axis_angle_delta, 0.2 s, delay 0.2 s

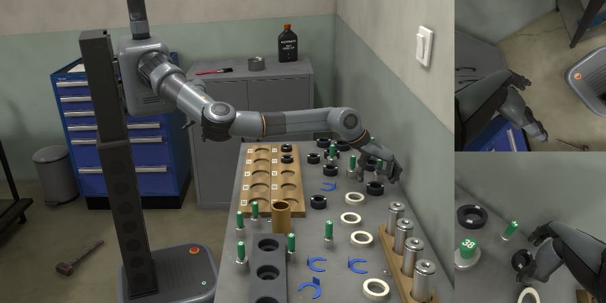R 652 -570 899, 0 0 -100, 94 -34 -1, 72, tips 16 2 124, 28 91 124, 6 91 125, -13 40 67. L 239 316 776, -62 9 -78, -78 -5 62, 96, tips 17 13 122, 29 -106 123, 6 -107 125, -18 -107 121. Base. Camera -12 -1564 1543, 19 89 -42, 97 -24 -8

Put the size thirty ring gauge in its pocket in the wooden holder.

right position: -0.1 0.0 -0.3; rotation: -0.98 -0.18 -0.11 0.3; gripper: 7.2; thumb: 0.0 0.0 0.0; index: 0.0 0.1 0.0; middle: 0.0 0.1 0.0; ring: 0.0 0.0 -0.1
left position: 0.0 0.0 0.0
base: 0.0 0.0 0.0
